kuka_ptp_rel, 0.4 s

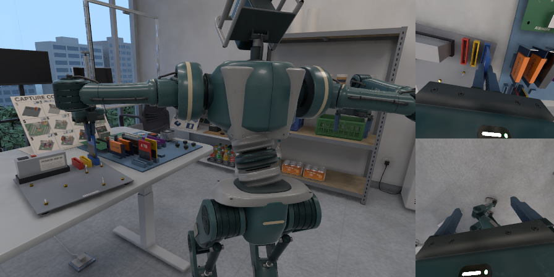R joints 95 135 -84 132 -86 99 -118, 140 -498 167, 1 1 -100, -91 -42 -1, 110. L joints 97 100 -97 95 88 -90 32, 315 585 125, 0 1 -100, 59 -81 0, 6. Torso joints 315. Base. Camera -715 301 413, 94 -19 -28, -19 -98 3

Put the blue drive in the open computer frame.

L: PTP_REL {A1 -0.86, A2 -0.07, A3 -0.99, A4 -0.12, A5 0.00, A6 1.84, A7 -0.02}
L: GRIP(0.0)
